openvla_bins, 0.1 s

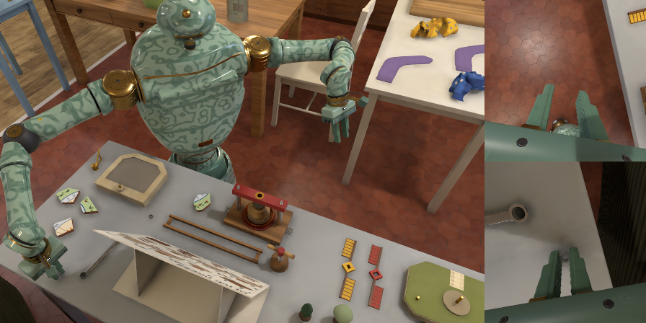R -549 330 1045, 1 68 74, -53 63 -57, 12. L 330 -84 1174, 22 84 50, -78 46 -42, 30. Base. Camera 1008, -1 -68 -73

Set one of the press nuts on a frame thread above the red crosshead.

136 117 124 128 117 116 0 128 128 128 128 128 128 70 128 128 128
